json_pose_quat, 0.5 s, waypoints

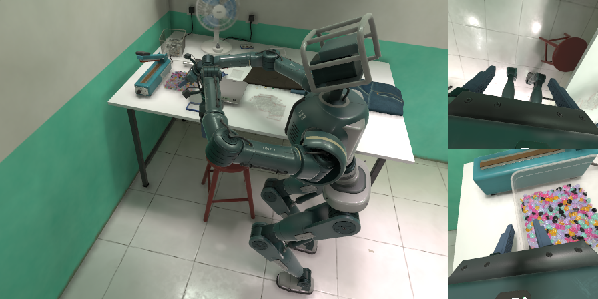R 747 -359 811, 71 -3 -71, 3 -100 7, 40. L 440 93 951, 0 0 -100, 0 -100 0, 110. Base. Camera 152 969 1694, 18 -71 -68, -96 -29 4
{"right": {"position": [0.747, -0.359, 0.811], "rotation": [0.029, 0.923, 0.028, 0.382], "gripper": 0.040}, "left": {"position": [0.440, 0.093, 0.951], "rotation": [0.000, 1.000, 0.000, 0.000], "gripper": 0.110}, "base": [0.000, 0.000, 0.000]}

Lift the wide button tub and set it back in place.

{"right": {"position": [0.747, -0.359, 0.812], "gripper": 0.000}}
